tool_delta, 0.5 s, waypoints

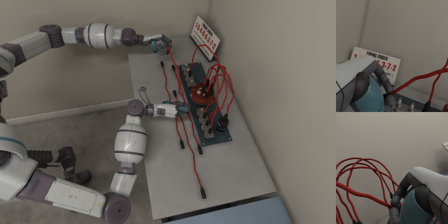R 89 869 586, 78 38 49, 62 -40 -68, 0, tips 22 46 133, 27 71 135, 9 56 79. L -1 892 990, 67 58 -46, -69 26 -67, 0, tips 23 -47 133, 27 -72 136, 9 -56 79. Base. Camera 1835, 0 85 53, 100 0 0

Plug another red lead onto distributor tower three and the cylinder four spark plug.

R581422561472506545500t503514493i503487493m500500500 L495471488512524465501t503488493i503514492m500501500 B500500500
